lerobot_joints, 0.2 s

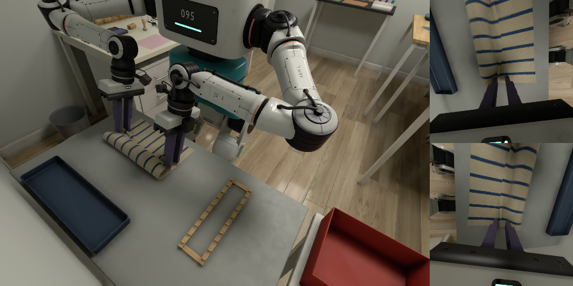R joints 84 34 -96 128 -116 88 6, 385 -99 23, 28 -1 -96, 96 -1 28, 22. L joints 72 41 -84 130 60 -93 -4, 390 132 23, 28 0 -96, -96 1 -28, 22. Torso joints 284. Base. Camera 671 448 523, -60 -37 -71, -57 82 6
{"right_j1.pos": 83.8, "right_j2.pos": 33.6, "right_j3.pos": -96.0, "right_j4.pos": 127.7, "right_j5.pos": -116.2, "right_j6.pos": 87.7, "right_j7.pos": 6.4, "right_grip.pos": 17, "left_j1.pos": 71.8, "left_j2.pos": 41.4, "left_j3.pos": -83.5, "left_j4.pos": 129.9, "left_j5.pos": 59.8, "left_j6.pos": -93.1, "left_j7.pos": -4.4, "left_grip.pos": 17, "t1.pos": 283.8, "forward.pos": 0.0, "left.pos": 0.0, "turn_left.pos": 0.0}

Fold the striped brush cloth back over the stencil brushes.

{"right_j1.pos": 83.6, "right_j2.pos": 33.7, "right_j3.pos": -94.1, "right_j4.pos": 125.2, "right_j5.pos": -109.2, "right_j6.pos": 87.5, "right_j7.pos": 3.2, "right_grip.pos": 17, "left_j1.pos": 71.9, "left_j2.pos": 40.7, "left_j3.pos": -82.0, "left_j4.pos": 127.1, "left_j5.pos": 66.7, "left_j6.pos": -93.9, "left_j7.pos": -6.5, "left_grip.pos": 17, "t1.pos": 283.8, "forward.pos": -0.2, "left.pos": 0.0, "turn_left.pos": 0.0}
